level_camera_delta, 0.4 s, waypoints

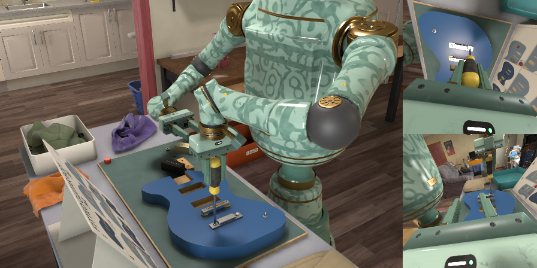R -43 527 1074, 58 7 -81, -81 0 -58, 44. L 15 525 816, 0 100 0, -89 0 -46, 28. Base. Camera 733, -1 44 90, 100 3 0

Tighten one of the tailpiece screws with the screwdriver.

R500500500500500500500 L500495500500489500490 B500500500
